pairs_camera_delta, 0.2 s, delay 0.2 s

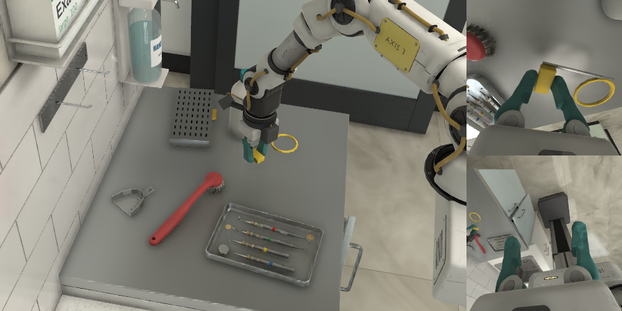R 578 -257 1094, -6 73 68, 97 22 -14, 72. L 48 -7 1359, -6 73 68, 77 -40 49, 19. Camera 982, 6 -73 -68

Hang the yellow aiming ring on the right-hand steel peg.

R: position x=+0 y=+0 z=+0 rotation rx=+0.1 ry=+0.0 rz=+0.0 | L: position x=+4 y=-51 z=-48 rotation rx=+0.6 ry=-0.2 rz=-0.4 grip=-10
